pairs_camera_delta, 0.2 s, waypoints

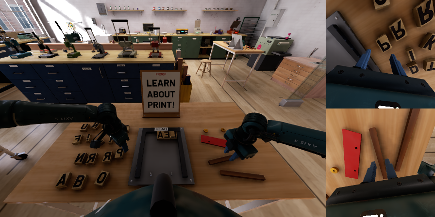R 304 212 498, 0 77 64, 21 63 -75, 27. L -198 177 520, 0 76 65, -77 -41 49, 55. Base. Head 0 40. Camera 536, 0 -76 -64

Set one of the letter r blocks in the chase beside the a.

R: position x=+0 y=+0 z=+0 rotation rx=-0.6 ry=-0.6 rz=-0.1 | L: position x=-65 y=+25 z=-13 rotation rx=+0.0 ry=+29.7 rz=+25.5 | base forward=+0 left=+0 turn_left=+0.0 | head pan=-0.3 tilt=+0.0
